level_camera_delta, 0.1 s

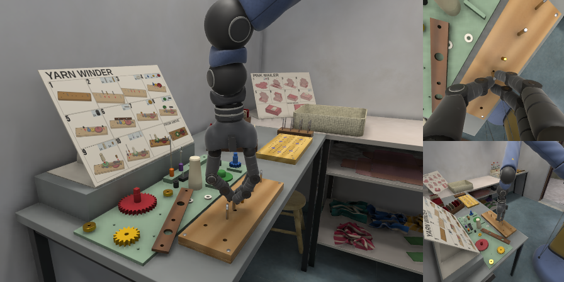R 52 301 581, 8 99 6, 100 -8 1, 0, tips 0 -9 176, 15 11 178, -15 4 176. Base. Camera 373, 0 29 96, 100 0 0

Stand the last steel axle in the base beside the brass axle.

R502501502502500498500t500508496i500489495m500498499 B500500500
